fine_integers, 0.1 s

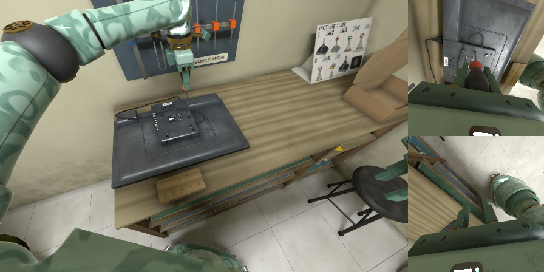R 354 -328 968, -1 1 -100, -100 0 1, 30. L 628 171 956, -1 -2 -100, -87 -49 2, 35. Base. Head 11 53. Camera 182 15 1263, 59 12 -80, 20 -98 0
35437,-32826,96783,-22221,22187,135,2984,62770,17135,95562,26913,-15729,67,3466,0,0,0,2001,9214

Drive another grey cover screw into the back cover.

35486,-32824,96769,-22226,22191,140,2984,62748,17104,95005,21642,-22258,-55,0,-6,8,-3,1998,9209
